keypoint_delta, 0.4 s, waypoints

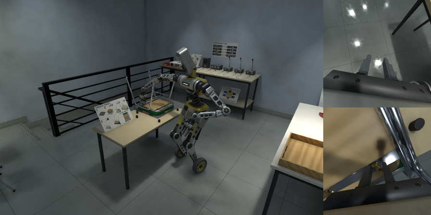R -239 1016 2471, 0 100 0, -85 0 -52, 30. L 226 1000 1642, -47 85 -23, -44 0 90, 34. Base. Camera 1720, 0 40 92, 100 0 0

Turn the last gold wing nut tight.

R500500500475500485525500516 B500500500
